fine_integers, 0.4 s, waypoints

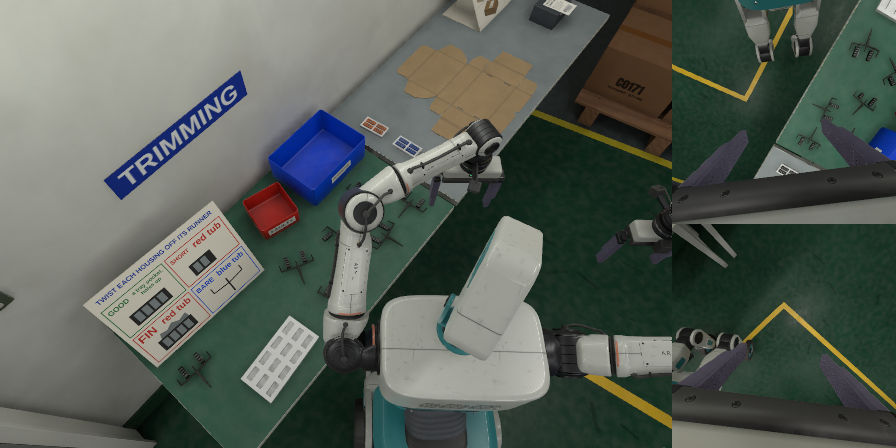R 324 -492 1026, 0 0 -100, 0 -100 0, 128. L 439 -46 1115, 0 0 -100, 0 100 0, 128. Base. Camera -181 211 2141, 47 5 -88, 4 -100 -4
32443,-49158,102556,-31414,1,15,12800,43901,-4638,111519,3,-31405,2,12800,0,0,0

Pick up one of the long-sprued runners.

32372,-49159,102586,-31414,1,-3,12800,43830,-4618,111555,1,-31415,1,12800,5826,-1,0
